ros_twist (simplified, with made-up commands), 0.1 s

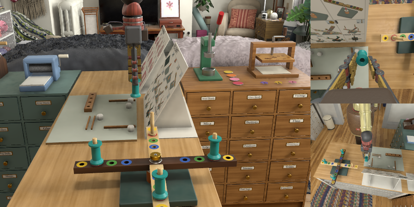R 628 173 227, 0 1 -100, 2 -100 -1, 32. Base. Camera 659 -956 574, 3 93 -37, 100 -4 -1

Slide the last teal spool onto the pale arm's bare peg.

twist: {linear: {x: 0.078, y: -0.219, z: 0.054}, angular: {x: 0.00, y: 0.00, z: 0.00}}
gripper: {position: 0.026}
cmd_vel: {linear: {x: 0.000, y: 0.000}, angular: {z: 0.00}}
